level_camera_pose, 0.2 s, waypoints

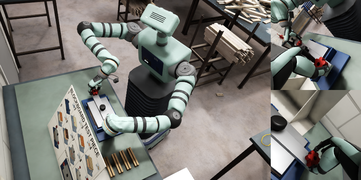R -109 912 778, -1 100 0, -89 -1 -45, 18, tips 3 18 104, 18 59 105, 5 38 53. L -1 911 558, 0 100 0, 23 0 -97, 13, tips 30 -24 103, 12 -61 105, 6 -37 53. Base. Camera 1830, 10 74 67, 99 -14 0
R473728444499600500411499455018t500500500i500500500m500500500 L500728389500600500523500403013t500500500i500500500m500500500 B500500500

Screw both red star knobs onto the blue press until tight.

R473728445500600500411500455039t510486500i495519499m500498506 L500728390500600500522500402040t488521501i502483500m500500505
